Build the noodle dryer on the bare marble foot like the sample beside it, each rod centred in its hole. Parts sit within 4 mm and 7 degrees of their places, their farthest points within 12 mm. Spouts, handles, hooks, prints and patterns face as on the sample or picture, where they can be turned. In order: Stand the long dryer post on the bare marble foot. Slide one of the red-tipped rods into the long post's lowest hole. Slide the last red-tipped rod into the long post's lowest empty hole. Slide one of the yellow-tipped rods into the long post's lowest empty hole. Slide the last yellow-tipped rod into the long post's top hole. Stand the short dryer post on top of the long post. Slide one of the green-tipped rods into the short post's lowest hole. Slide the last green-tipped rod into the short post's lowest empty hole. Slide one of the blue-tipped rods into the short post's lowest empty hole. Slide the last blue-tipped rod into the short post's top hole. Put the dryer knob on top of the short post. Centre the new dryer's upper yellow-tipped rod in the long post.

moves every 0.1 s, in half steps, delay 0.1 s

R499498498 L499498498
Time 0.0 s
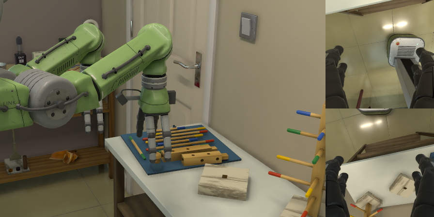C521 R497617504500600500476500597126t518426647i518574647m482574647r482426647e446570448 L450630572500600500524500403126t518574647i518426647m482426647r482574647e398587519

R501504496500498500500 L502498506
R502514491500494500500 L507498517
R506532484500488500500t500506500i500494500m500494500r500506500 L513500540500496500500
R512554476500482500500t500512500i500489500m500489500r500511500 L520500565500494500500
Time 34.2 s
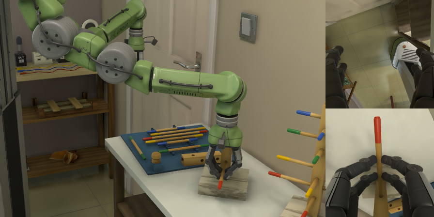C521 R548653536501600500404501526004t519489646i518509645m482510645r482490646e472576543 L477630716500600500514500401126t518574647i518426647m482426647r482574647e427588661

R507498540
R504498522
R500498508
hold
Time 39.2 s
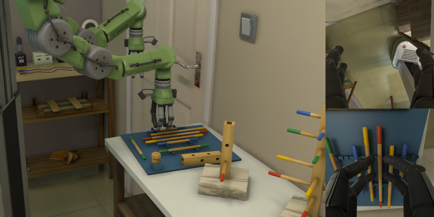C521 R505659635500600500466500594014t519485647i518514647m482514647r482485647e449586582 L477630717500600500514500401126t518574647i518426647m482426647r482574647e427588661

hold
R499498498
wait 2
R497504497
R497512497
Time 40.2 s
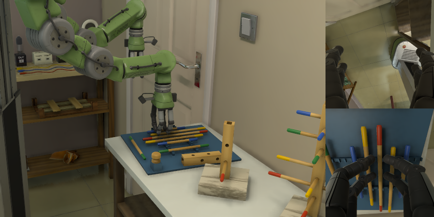C521 R505664635500600500466500594014t519485647i518514647m482514647r482485647e450587582 L477630717500600500514500401126t518574647i518426647m482426647r482574647e427588661

R498524499
R499514496
Rm500501500
R497504497
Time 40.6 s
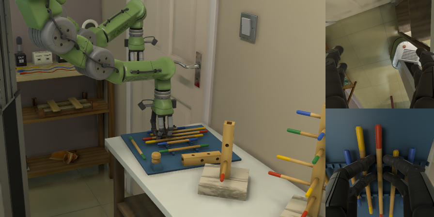C521 R505669635500600500466500594013t519485647i518514646m482514646r482486647e451587583 L477630717500600500514500401126t518574647i518426647m482426647r482574647e427588661

Rt500503500i500498500m500498500r500502500
Rt500506500i500496500m500496500r500504500
Ri500496500r500504500
Rt500501500i500500501m500500501r500501500
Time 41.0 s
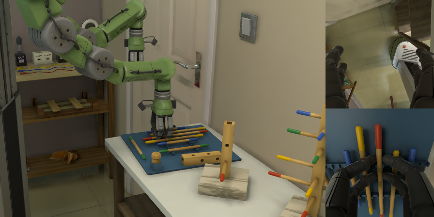C521 R505669635500600501466500594007t519488647i518512646m482512646r482489647e451587583 L477630717500600500514500401126t518574647i518426647m482426647r482574647e427588661

Rt500505497i500493497m500493497r500507497
Rt500510495i500485493m500485493r500514493
Rt500514493i500480490m500480490r500519490
R498490499i500481491r500518491
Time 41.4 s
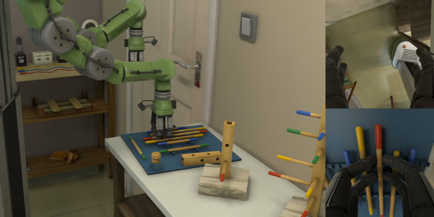C521 R505670635500600501466500594005t519490646i518510646m482511646r482490646e451587583 L477630717500600500514500401126t518574647i518426647m482426647r482574647e427588661

R498478499m500482491
R498462499t500512494
R497452497
R498456499
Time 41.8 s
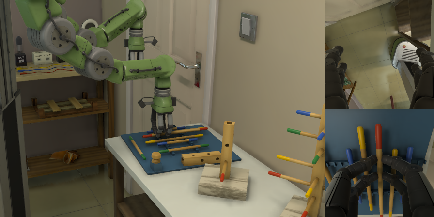C521 R505666635500600501466500594004t519490646i518510646m482511646r482490646e450587582 L477630717500600500514500401126t518574647i518426647m482426647r482574647e427588661

R498470499
R499484498
hold
hold
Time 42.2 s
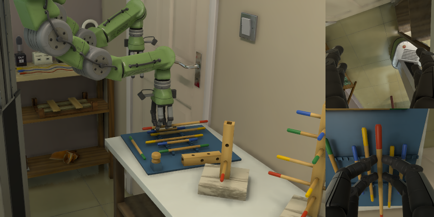C521 R505659635500600501466500594004t519490646i518510646m482511646r482490646e449587581 L477630717500600500514500401126t518574647i518426647m482426647r482574647e427588661

hold
R496496485500504500500
R493492467500508500500
R489486439500516500500
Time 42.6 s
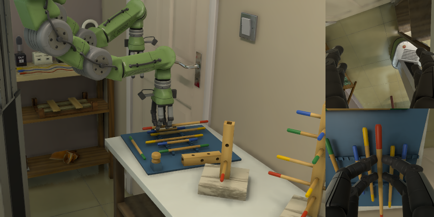C521 R505659634500600500467500594004t519490646i518510646m482511646r482490646e449587581 L477630717500600500514500401126t518574647i518426647m482426647r482574647e427588661

R486482415500522500500
R484480399500528500500
R482478393500530500500
R484478392498530501500
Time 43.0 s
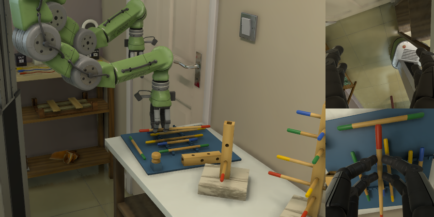C521 R502656618500600501482499598004t519490646i518510646m482511646r482490646e441592569 L477630717500600500514500401126t518574647i518426647m482426647r482574647e427588661

R484478392498530501500
R484478392498530501500
R484478392498530499500
R484478392498530499500
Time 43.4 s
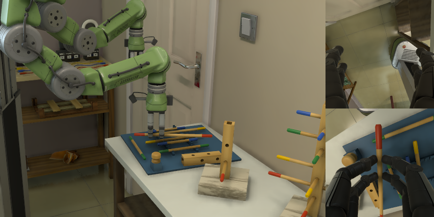C521 R499650593501600501506499600004t519490646i518510646m482511646r482490646e429595555 L477630717500600500514500401126t518574647i518426647m482426647r482574647e427588661

R488480397498528501500
R497484416498522501500
R509488437498514501500
R515494465498508501500
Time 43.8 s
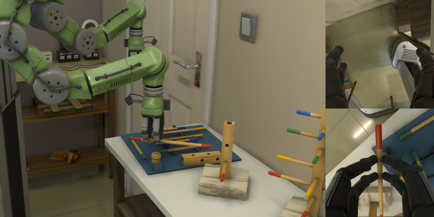C521 R498647574501600500524499597004t519490646i518510646m482510646r482490646e424595551 L477630716500600500514500401126t518574647i518426647m482426647r482574647e427588661

R517498485
hold
hold
R497498497
